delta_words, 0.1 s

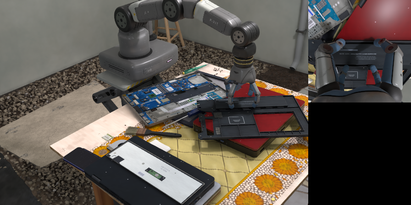R 245 633 1029, 0 100 0, 68 0 -73, 88, tips 0 -51 123, 50 0 123, 0 50 123, -51 0 123. Camera 1410, -4 52 85, 100 7 0

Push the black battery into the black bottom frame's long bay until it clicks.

R down 3 open 1t500501500i500500500m500500500r500500500
